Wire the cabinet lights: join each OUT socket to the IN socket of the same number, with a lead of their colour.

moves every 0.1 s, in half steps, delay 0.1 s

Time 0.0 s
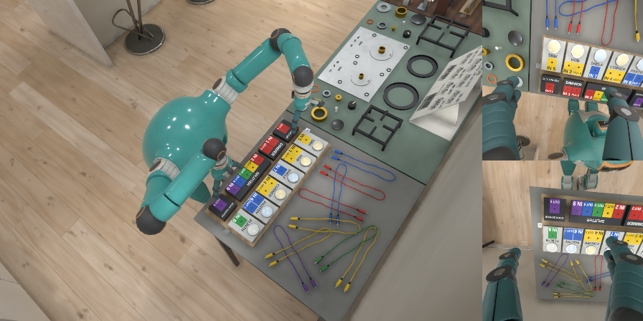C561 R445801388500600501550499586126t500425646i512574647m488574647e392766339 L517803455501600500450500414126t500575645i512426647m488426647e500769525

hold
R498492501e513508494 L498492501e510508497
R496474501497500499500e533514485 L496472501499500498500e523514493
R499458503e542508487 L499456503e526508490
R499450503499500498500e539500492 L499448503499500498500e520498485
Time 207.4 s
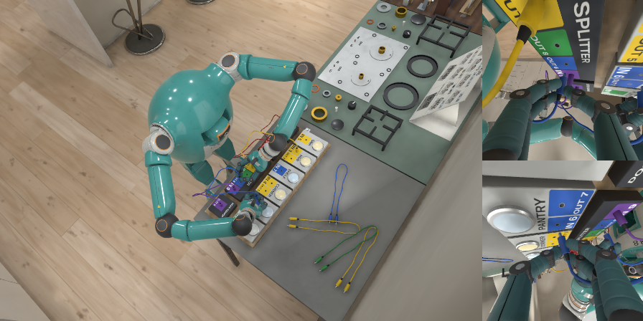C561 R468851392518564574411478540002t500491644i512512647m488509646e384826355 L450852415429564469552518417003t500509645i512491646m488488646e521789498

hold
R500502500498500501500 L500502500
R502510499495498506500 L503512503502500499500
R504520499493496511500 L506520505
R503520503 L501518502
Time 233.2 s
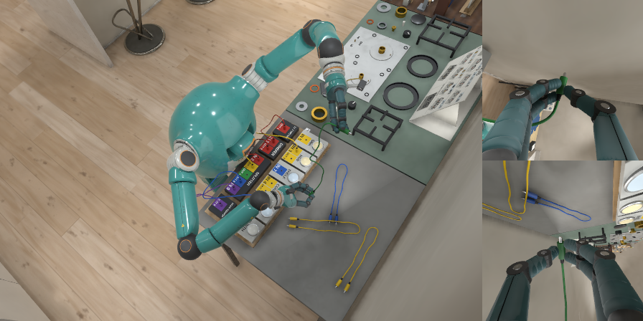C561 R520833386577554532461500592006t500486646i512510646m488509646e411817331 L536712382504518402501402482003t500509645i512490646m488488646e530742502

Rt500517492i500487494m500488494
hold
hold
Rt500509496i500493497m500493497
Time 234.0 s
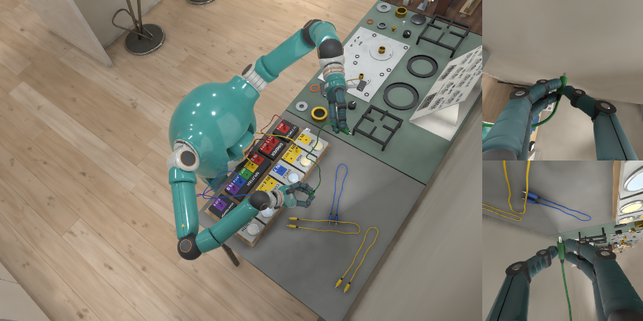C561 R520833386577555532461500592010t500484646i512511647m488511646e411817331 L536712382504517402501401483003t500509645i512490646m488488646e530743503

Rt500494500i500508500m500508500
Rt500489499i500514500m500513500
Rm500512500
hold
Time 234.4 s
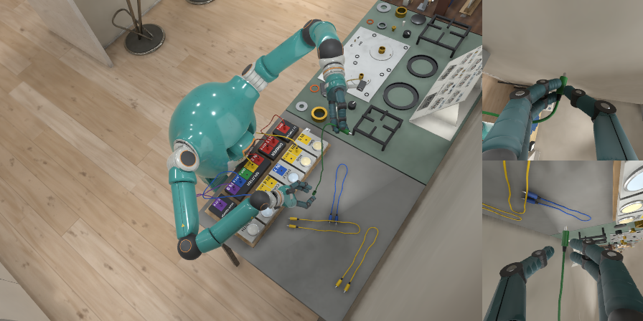C561 R520833386577555532461500592028t500476646i512521647m488521646e411817331 L536712382504517402501401483003t500509645i512490646m488488646e530743503

Rt500498500
hold
hold
R495504497
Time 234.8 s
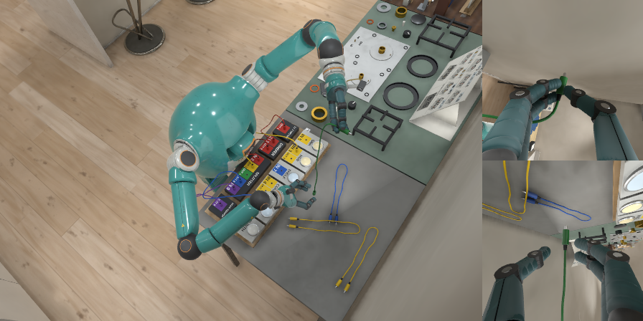C561 R520833386577555532461500592036t500473645i512526647m488526646e411817331 L536712382504517402501401483003t500509645i512490646m488488646e530743503

R486518494
R479528492
R477530493 L500500500
R481522493
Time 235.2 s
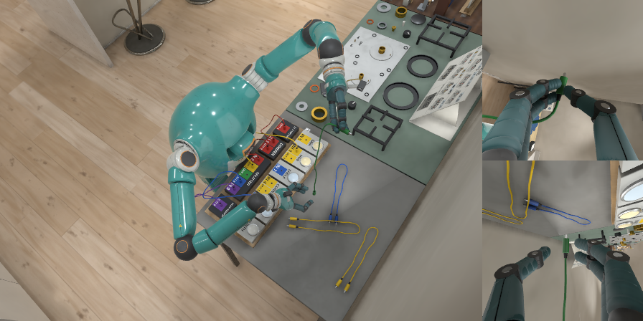C561 R517837385577554532461500592036t500473645i512526647m488526646e407818331 L536712382504517402501401483003t500509645i512490646m488488646e530743503

hold
hold
R500500500
hold
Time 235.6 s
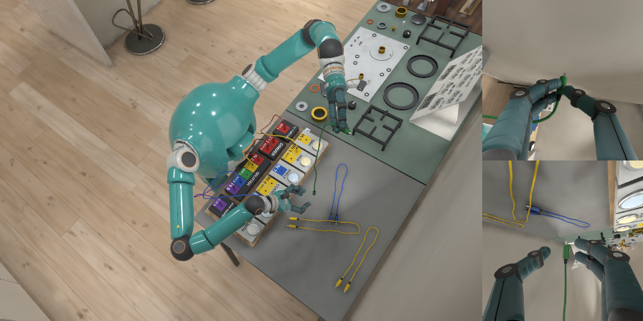C561 R515839384577554532461500592036t500473645i512526647m488526646e404819331 L537712382504517402501401483003t500509645i512490646m488488646e530743503

hold
hold
hold
hold
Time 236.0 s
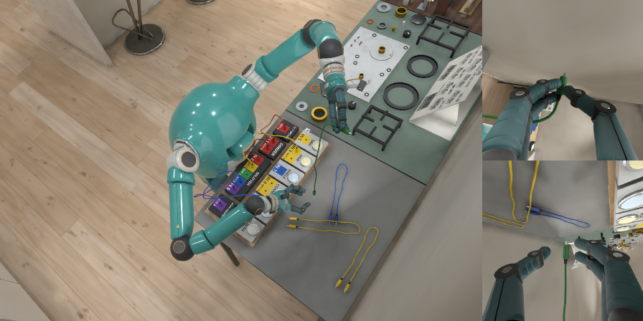C561 R515839384577554532461500592036t500473645i512526647m488526646e403819331 L537712382504517402501401483003t500509645i512490646m488488646e530743503

R518496509510502499500t500505500i500495500m500495500
R535492518518502496500
R545492521514502498500t500505500
R541494518508500498500t500504499i500497499m500497499
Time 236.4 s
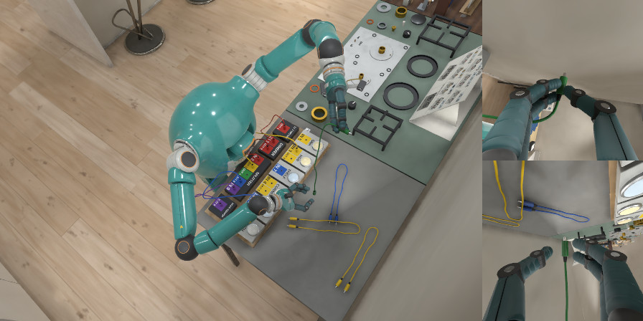C561 R521838387578551536462492592027t500477645i512522647m488522646e409822332 L537712382504517402501401483003t500509645i512490646m488488646e530743503

R525498511t500501500i500499500m500499500
R508500504
hold
R500500500
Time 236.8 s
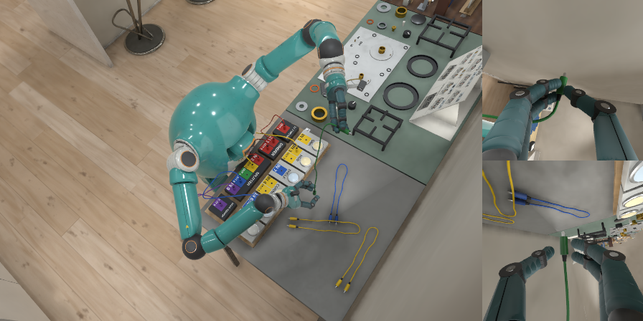C561 R524838389579549537462491592025t500478645i512521646m488521646e413823333 L537712382504517402501401483003t500509645i512490646m488488646e530743503

hold
hold
R501500502t500505500i500495500m500496500
R501498504
Rt500505500i500495500m500496500
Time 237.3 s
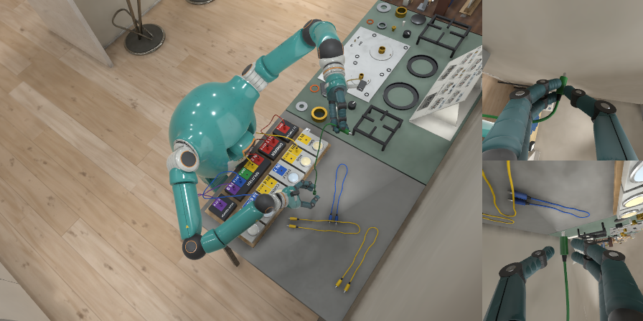C561 R525838389579549537462491592024t500479645i512520647m488520646e413824333 L537712382504517402501401483003t500509645i512490646m488488646e530743503

Rt500505500i500495500m500496500
Rt500505500i500495500m500496500
Rt500505500i500495500m500496500
Rt500505500i500495500m500496500
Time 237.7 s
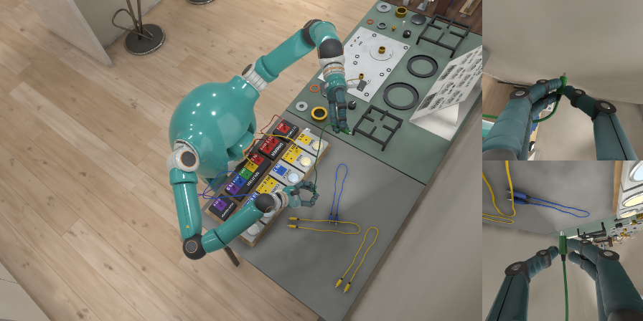C561 R525837389579549537462491592010t500487646i512513647m488514646e413824333 L537712382504517402501401483003t500509645i512490646m488488646e530743503

Rt500499500i500500499m500496500
Ri500500499m500496500
Rm500495500
Rm500495500
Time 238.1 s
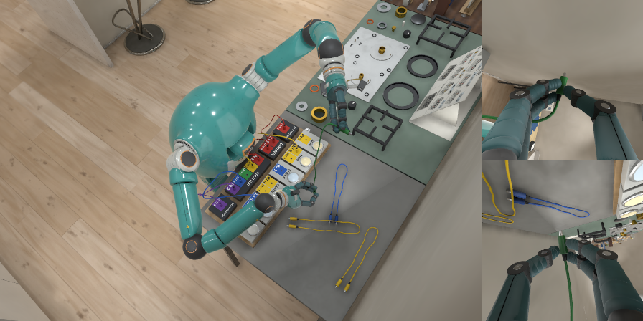C561 R525837389579549537462491592009t500486646i512513647m488511647e413824333 L537712382504517402501401483003t500509645i512490646m488488646e530743503

Rm500495500
Rt500504499i500498500m500498499
Rt500508497i500495498m500496497
Rt500509496i500494498m500495497
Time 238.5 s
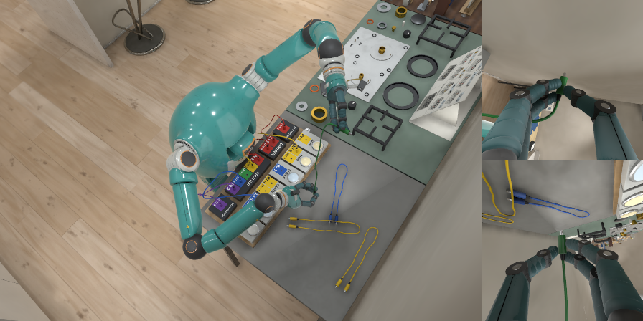C561 R525837389579549537462491592007t500486646i512513647m488507647e413824333 L537712382504517402501401483003t500509645i512490646m488488646e530743503

Rt500509496i500493497m500494497
Rt500509496i500492497m500493497
Rt500510496i500491496
Rm500493497 B499500500
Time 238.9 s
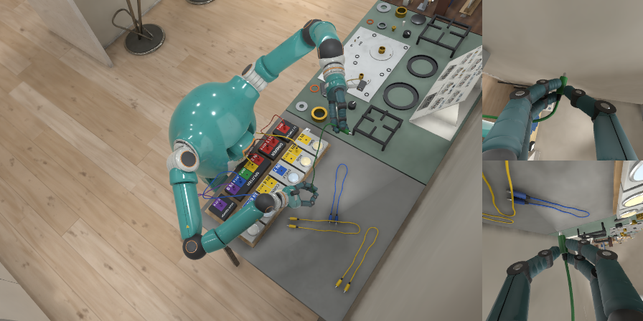C561 R525837389579549537462491592003t500489644i512512646m488506645e413824333 L537712382504517402501401483003t500509645i512490646m488488646e530743503

Rt500510496i500491497 B491500500
B477500500
B462500500
R492494507499502498500 B451500500
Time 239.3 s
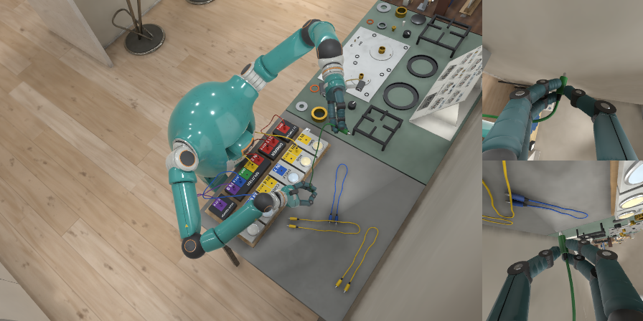C561 R522838391578550537462491592002t500490644i512512646m488506645e410824336 L535713383504518402501402482003t500509645i512490646m488488646e527743505

B446500500
B449500500
B457500500
B470500500
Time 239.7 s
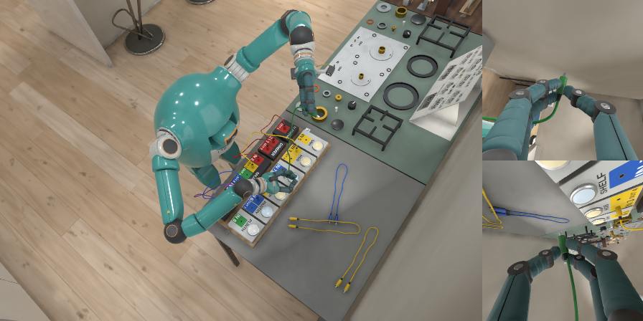C561 R501837407579549536463492592002t500490644i512512647m488506645e389824352 L513712400504517402501401483003t500509645i512490646m488488646e506743522

B487500500
hold
hold
hold
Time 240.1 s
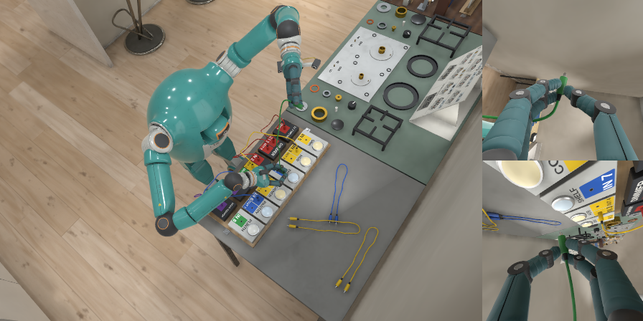C561 R497837411579549536463492592002t500490644i512512647m488506645e386824355 L508712403504517402501401483003t500509645i512490646m488488646e503743524

hold
hold
hold
hold
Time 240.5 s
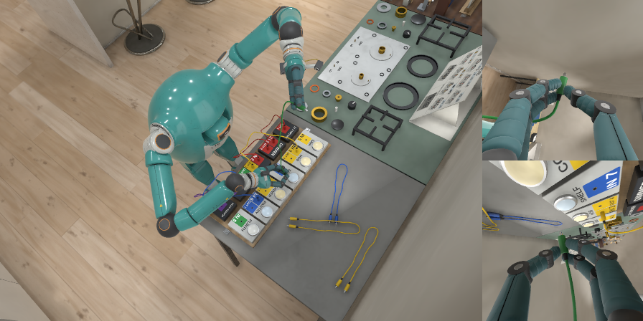C561 R497837410579549536463492592002t500490644i512512647m488506645e386824354 L509712403504517402501401483003t500509645i512490646m488488646e503743524

hold
hold
R494498495500498500500 L492518509502504508500
R488498489499496503500 L488544516507508515500
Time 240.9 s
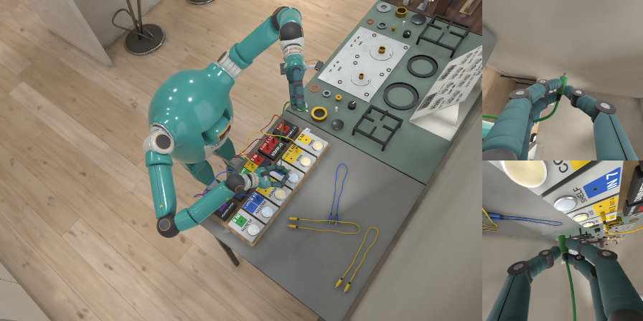C561 R498837410579549536463491592002t500490644i512512647m488506645e386824354 L509712403504517402501401483003t500509645i512490646m488488646e503743524

R480498483499492503500 L481576527514512525500
R474496477499490503500 L472602536519516534500
R465496469497486503500 L467614542521518540500
R459494463495482506500 L465614543523518539500t500487494m500514494
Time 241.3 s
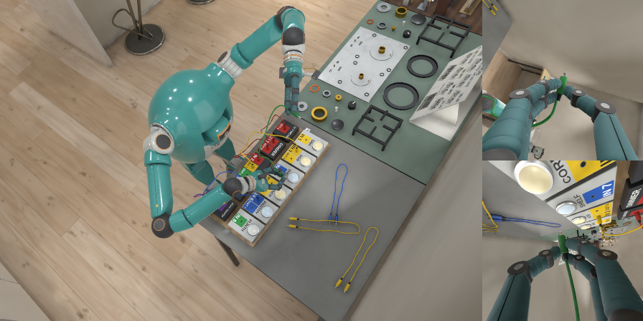C561 R493837406576551540458491590002t500490644i512512647m488506645e381821353 L505728408492526404517405473003t500509645i512490646m488488646e508749531

R453494458496482508500 L462616539527516538500e520538536
R451494457497480505500 L461620536530516536500e515534529
R451494457497480505500 L460618532530514536500e516534518
R451494459497480505500 L458616528532514536500e516532510
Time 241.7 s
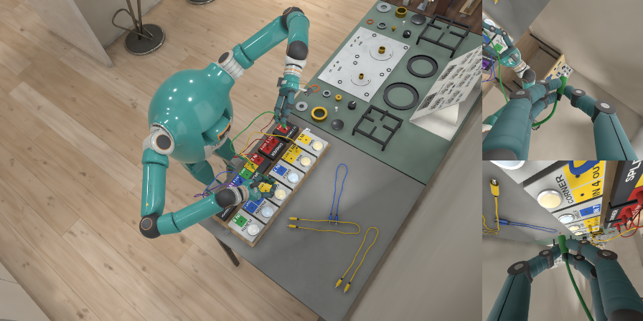C561 R483835398569555548447493584002t500490644i512512647m488506645e371816351 L496754417472538412538420453003t500510645i512490646m488489646e513758540

R451490459497480503500 L455612523534512533500
R451494459497480505500 L451614518535510531500
R453492456497478505500 L446616515537510530500
R452494454499478504500 L445618511539510530500
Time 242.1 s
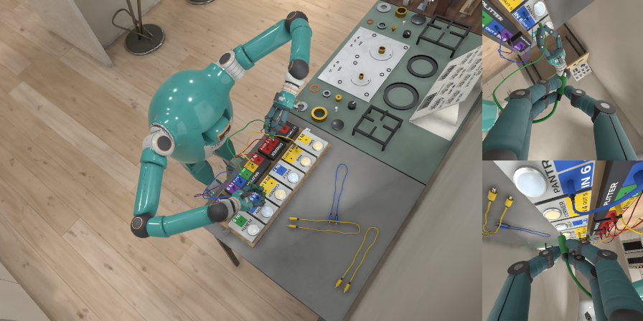C561 R472834388559558556435492576002t500490644i512512647m488506645e364814352 L486780423453549426551447433003t500510645i512490646m488489646e516764540

R453494456499480504500 L443616506541510529500
R451494459499480503500 L440612502540508527500e515520447
R451496457499478503500 L437614501541508525500e512518438
R453500456499478504500 L437616501543508522500
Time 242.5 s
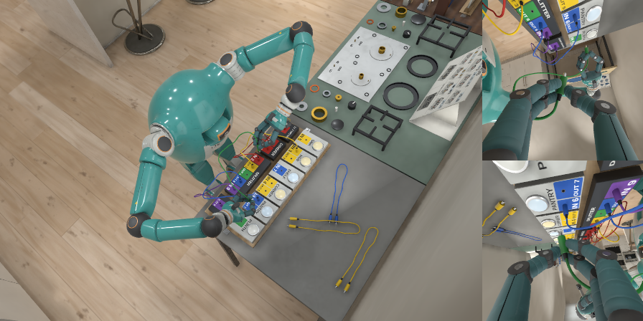C561 R461833379548560564424491565002t500490644i512512647m488506645e360814352 L472806425437556445554481418003t500510645i512491646m488489646e520770531

R461510464499478504500 L447612498541506518500
R471520474499480504500 L459600496536504514500
R477532480501488502500 L472582496521504508500
R481542485500496500500e489510504 L482568497
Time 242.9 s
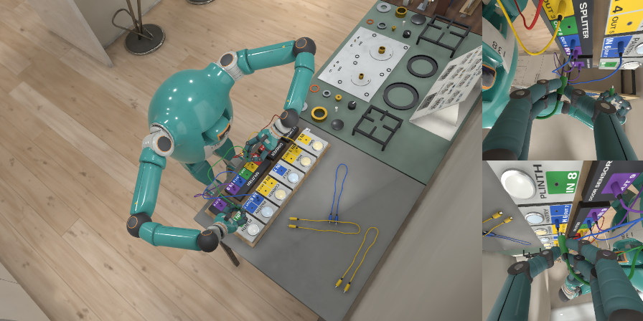C561 R452835371535561571415490551002t500490644i512512647m488506645e361814352 L460830425426559466551515415003t500510645i512491646m488489646e522777515

R490550495e489510504 L487562498502500499500
R497550499 L489562497
R501550502 L494560495
R503542503 L496550495t500484492m500511496
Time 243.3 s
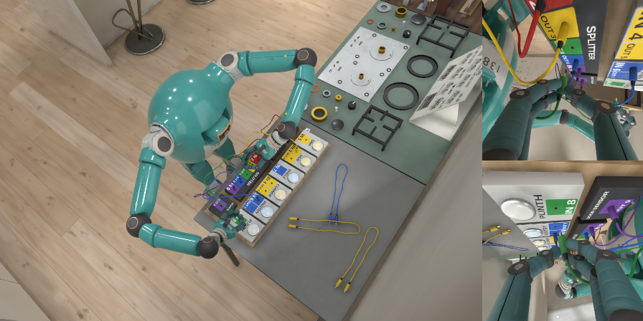C561 R449845369534561572414490550002t500490644i512512647m488506645e359817353 L457845425425559469550519415003t500510645i512491646m488489646e523784509

R503526503 L499530496
L499510498
R500500500
hold
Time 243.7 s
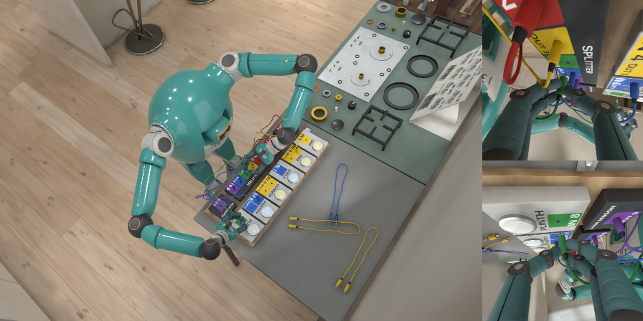C561 R450851370534561571414490550002t500490644i512512647m488506645e359820353 L456852424426559469550519415003t500509645i512490646m488488646e523788507

hold
hold
hold
R501504497496496508500 L509510501505500494500
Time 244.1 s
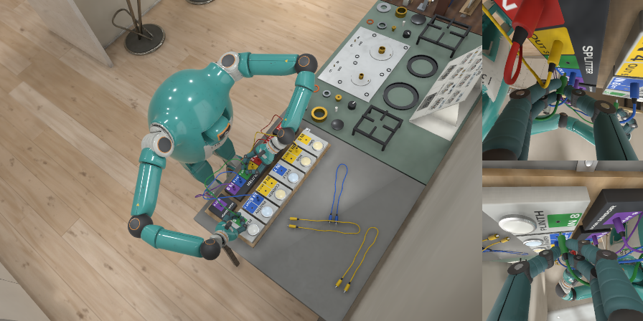C561 R450851370534561571414490550002t500490644i512512647m488506645e359820353 L456852424426559469550519415003t500509645i512490646m488488646e523788507

R503510495492492515500 L511520503509498489500
R504512492491492518500 L506520500
R504514492492492515500 L499514498
R504512501495494510500 L499512498
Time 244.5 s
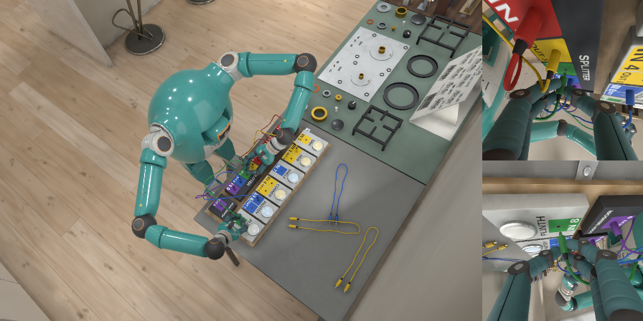C561 R450853369526567570413485547002t500490644i512512647m488506645e364820353 L457855424429564471552519417003t500509645i512490646m488488646e523786505

R506510505 L500512500
R503508503 L501512502
R501508502 L501510502500502500500
R500508500 L503508501
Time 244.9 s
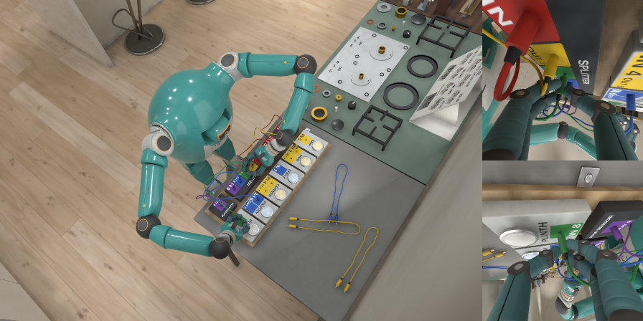C561 R451856369521570569413482545002t500490644i512512647m488506645e367820353 L457857424429564471552520417003t500509645i512490646m488488646e522787504

R502508499
Rt500511495i500489496m500492497 L502506499500500500500
R500508500t500513494i500488495m500491496
Rt500514493i500487494m500490495
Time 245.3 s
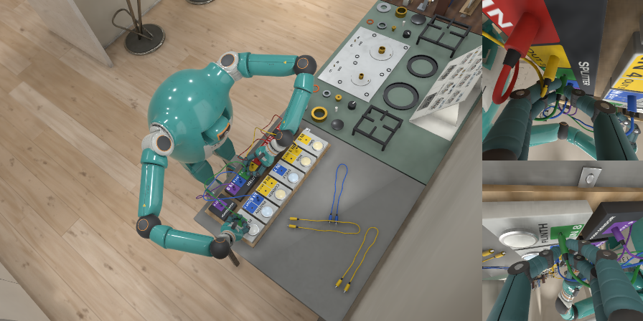C561 R451856369521569569412482545002t500490644i512512647m488505645e368821353 L456857424429565471552520417003t500509645i512490646m488488646e522787504

hold
hold
hold
L503506501
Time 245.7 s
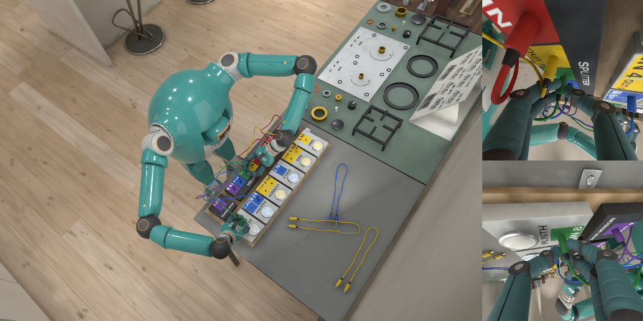C561 R451857369521569569413482545000t500491643i512513646m488504644e367821353 L456857424429565472552520417003t500509645i512490646m488488646e522787504

R503508501 L502510499
R503514503 L500518500
R503520503 L500522500
R501524504 L499522498
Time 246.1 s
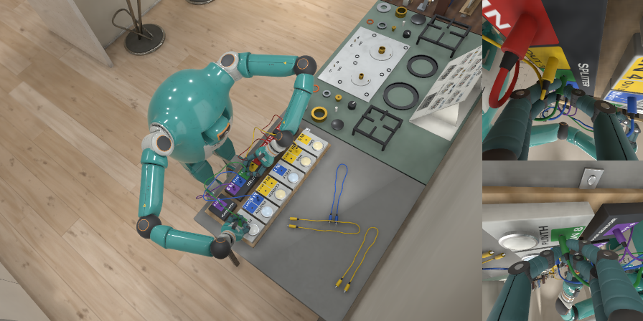C561 R451857369521569569412482545000t500492643i512513646m488504644e368821353 L456858424429564471552520417003t500509645i512490646m488488646e522788504

R501520504 L499518498
hold
hold
hold
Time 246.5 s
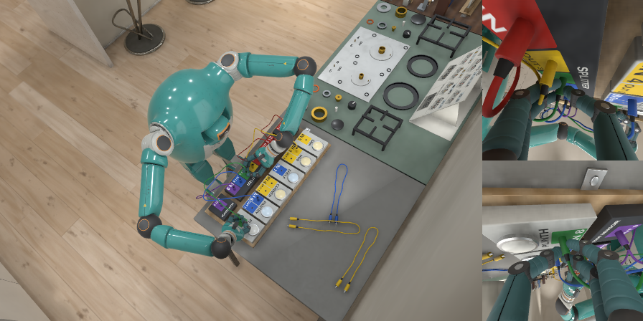C561 R451859370521569569412482545000t500492643i512513646m488504644e368822353 L456859424429564471552520417003t500509644i512490646m488488646e522789504

hold
R499506498 L503506501
R499498496e495490497 L504498501
R499496498 L503498501
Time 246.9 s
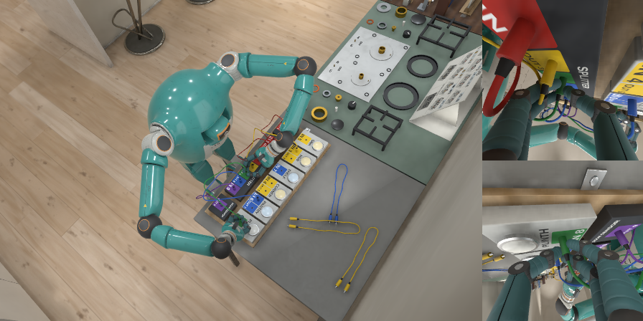C561 R451858370521569569413482545000t500492643i512513646m488504644e368822353 L456859424429564471552520417003t500509645i512490646m488488646e523789504

L503498501
Rt500510496i500487496m500493498
Rt500508497i500489497m500495498
Rt500510496i500487496m500493497
R500500500t500512494i500486495m500492496
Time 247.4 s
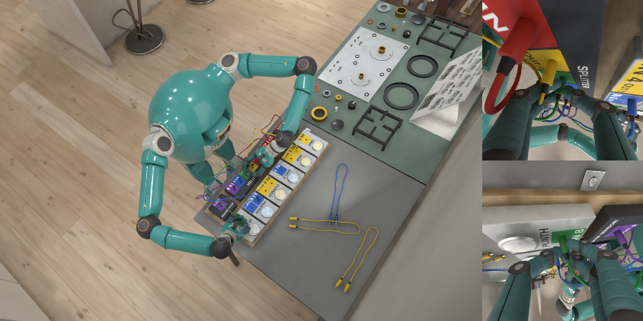C561 R451858369521570569413482545000t500491644i512513647m488503645e367821352 L456859424429565472552520417003t500509645i512490646m488488646e523788504

Rt500514493i500485494m500491495
hold
Rt500513494i500486494m500492496 Li500512495m500512495
Rt500507496i500491496m500498498 Lt500494496i500504497m500504497
Rt500495500i500501499m500510501 Lt500512500i500489500m500490500
Rt500487502i500508500m500517502 Lt500524501i500479501m500481501
R500502500t500486502i500509500m500518502 L503500501t500525501i500477501m500480500
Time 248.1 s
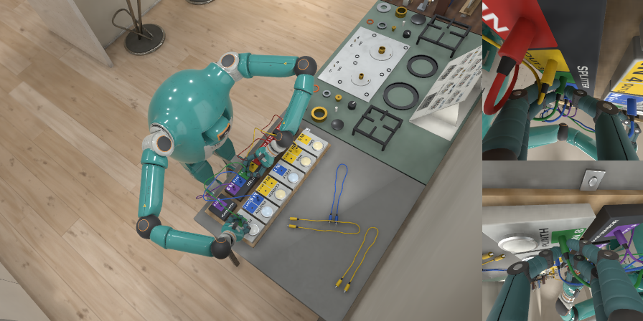C561 R451858369521570569413482545005t500489644i512514646m488508645e367821352 L457859424429565471552520417013t500514644i512485646m488483646e523788504

Ri500508500m500513501 Lt500515500i500481500m500487500
Rt500496500i500503500m500505500 Li500487499
Lt500501500
Li500499500
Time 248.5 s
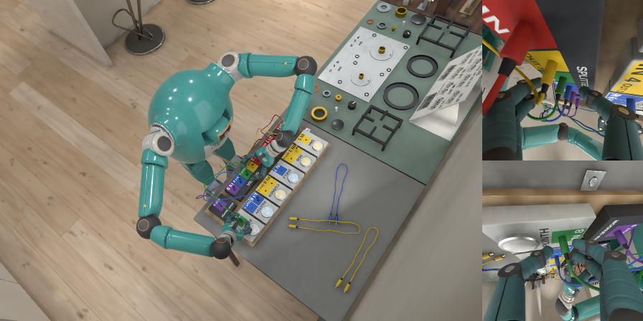C561 R451858369521570569413482545028t500477645i512522646m488522646e367821352 L457859424429565471552520417053t500534645i512462646m488467646e523788504

Li500502500
Li500503500
Li500504500
R499496498 L502496499
R496470487 L512476505
R493440473 L524448509i500502500e500466525
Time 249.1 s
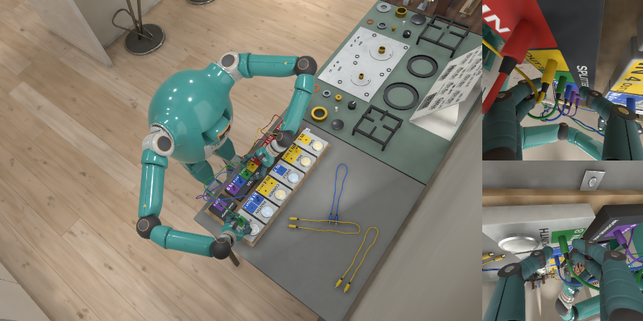C561 R451857369521569569413482545028t500477645i512522646m488522646e367821352 L457858424429564472551520417051t500534645i512466646m488467646e523788504

R492412461 L533420512e496450535
R496392455 L542402512
R518384457m500499500 L544394501
R542396466499504503500 L542398487
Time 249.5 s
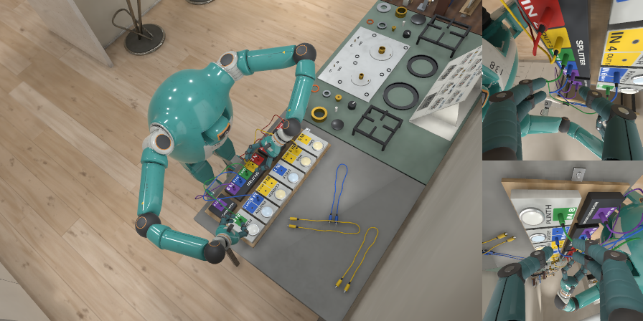C561 R450836360521570569413482545028t500477645i512522646m488522646e370813351 L465839426429565471552519417050t500534645i512467646m488467646e522779512

R570436484491518518500 L534416483
R590482505482532535500 L523440486
R603514520476542543500e591466515 L512468492
R608528524473546542500e596468524
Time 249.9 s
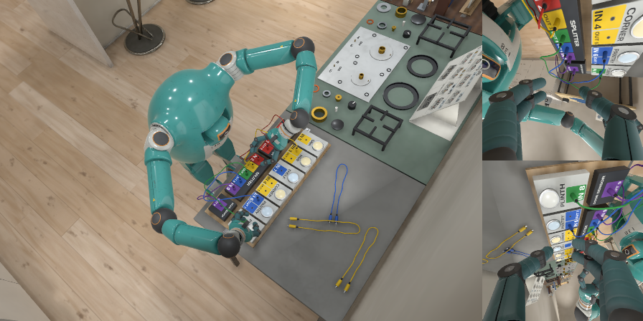C561 R467826358518579559425472560028t500477645i512522646m488522646e388804352 L472823423429565471552520417050t500534645i512467646m488467646e520772514

R607536525472550538500 L500500500
R605538526469552535500
R591554523468552531500
R578566519469554527500
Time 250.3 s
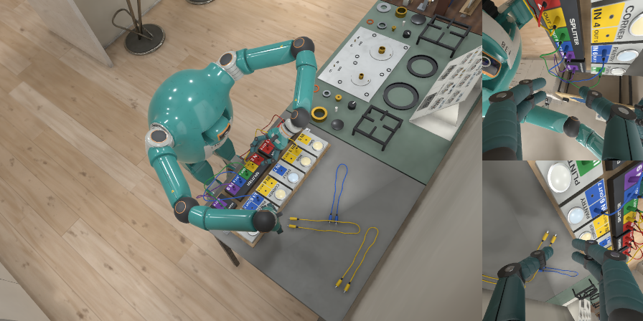C561 R489835364510593535462471588028t500477645i512522646m488522646e410798359 L472822423429565472552520417050t500534645i512467646m488467646e520772514

R557584513467556523500
R539594511468554519500
R526590509471546514500
R516570505477536507500e520518517
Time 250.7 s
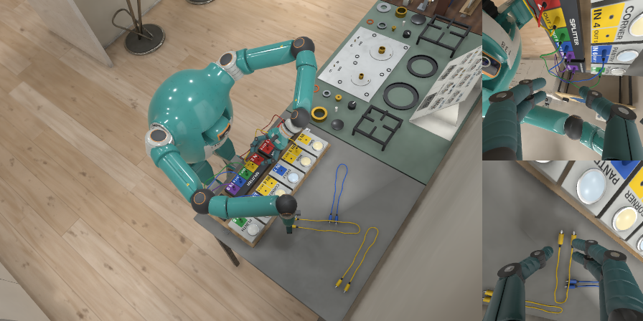C561 R500853366502600509504491600028t500477645i512522646m488522646e424802368 L472822423429565472552520417050t500534645i512467646m488467646e520772514

R508538504489520504500
R503512501496506501500
hold
hold
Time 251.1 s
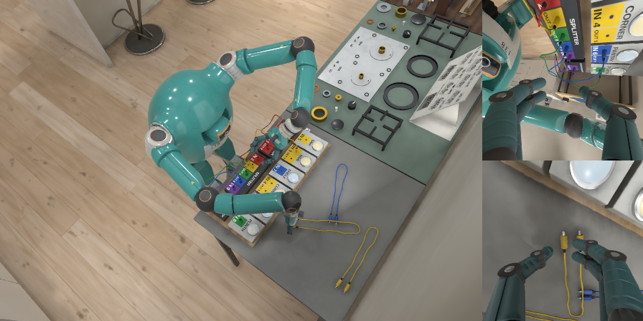C561 R502861367500600500517500599028t500477645i512522646m488522646e427804371 L472822423429565471552520417050t500534645i512467646m488467646e520772514

hold
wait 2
R501520502500502500500t500501500i500499500m500499500
R503540503t500507498i500495499m500495499
R503542503t500501500i500499500m500499500
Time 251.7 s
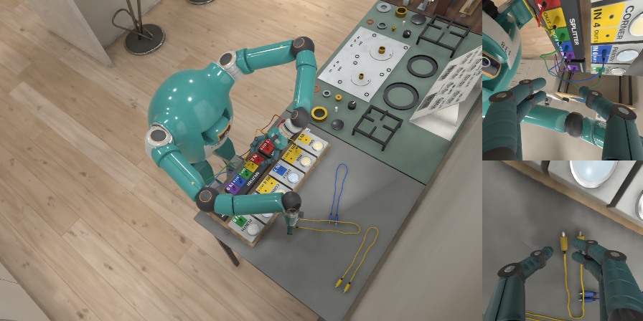C561 R502864367500600500518500598027t500478645i512521646m488521646e427805371 L472822423429565471552520417050t500534645i512467646m488467646e520772514

R503528501499502498500t500507498i500495499m500494499
R501524502t500500501i500499500m500499500
R500522500500500500500t500504499i500496499m500496499
R500514500t500497501i500501501m500501501
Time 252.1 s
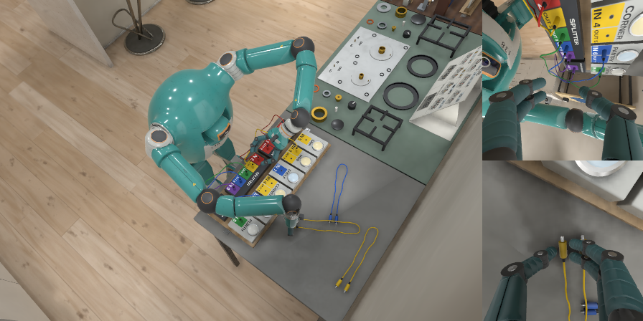C561 R502870367500600500519500598018t500482644i512518646m488517646e427809371 L472822423429565471552520417050t500534645i512467646m488467646e520772514

Rt500498501
Rm500503501
Ri500503501m500503501
Ri500504502
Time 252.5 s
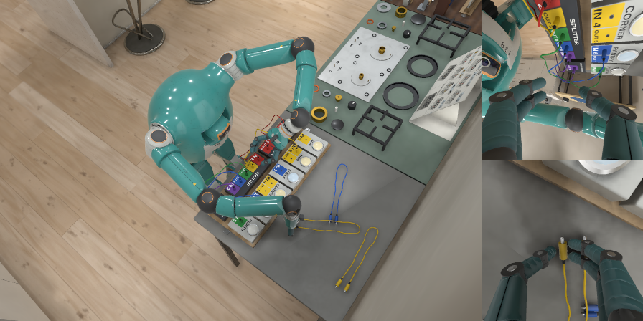C561 R503871367500600500518500598018t500482645i512517646m488517646e427810372 L472822423429565471552520417050t500534645i512467646m488467646e520772514

Rt500498501m500503501
Rt500502501i500499501m500498501
Rt500504501i500496501m500496501
Rt500505500
Rt500506500i500494500m500494500
Rt500506500i500494500m500494500
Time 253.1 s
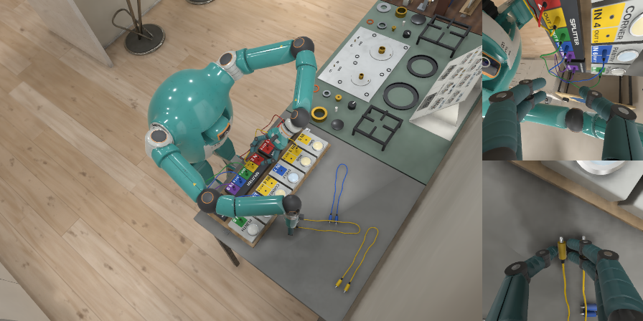C561 R503870368500600500518500598012t500485646i512514647m488514647e427810372 L472822423429565471552520417050t500534645i512467646m488467646e520772514

Rt500501500i500494500m500494500
Rt500503499i500497499m500498499
Rt500507496i500495497m500496497
Rt500511496i500494497m500494497
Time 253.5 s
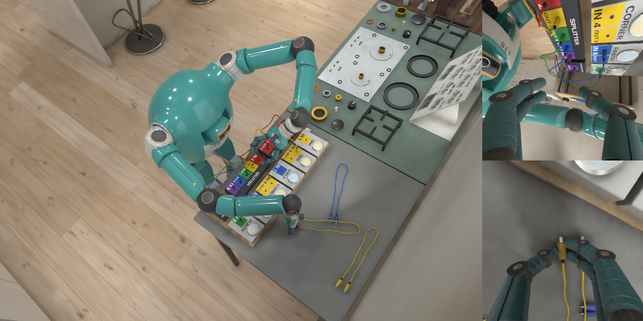C561 R503870368500600500518499598009t500486646i512512647m488512647e427809372 L472822423429565471552520417050t500534645i512467646m488467646e520772514

Rt500510496i500493497
hold
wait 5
R499484498500502500500t500513494i500490496m500490496 Lt500509500i500491500m500491500
R497460499503508497500t500516492i500487494m500487494 Lt500510500i500490500m500490500
